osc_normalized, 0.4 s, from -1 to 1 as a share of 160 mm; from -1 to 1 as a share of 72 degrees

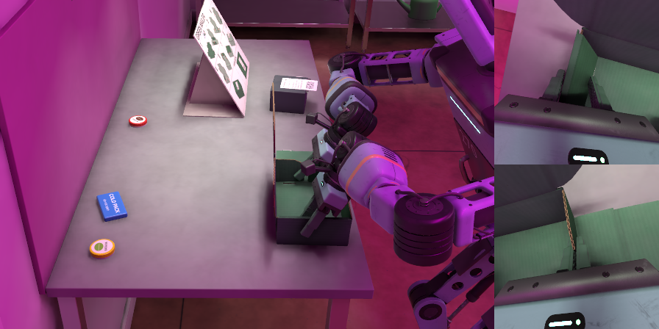R 488 -156 32, 63 -7 -77, -11 -99 0, 3. L 512 73 47, 49 6 -87, -4 -99 -9, 43. Base. Camera 742 1122 888, -8 -84 -54, -100 8 2

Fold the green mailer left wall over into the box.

[0.000, 0.000, 0.000, 0.000, 0.000, 0.000, 1.00, 0.014, 0.056, -0.067, -0.046, -0.017, -0.028, 0.58, 0.000, 0.000, 0.000]
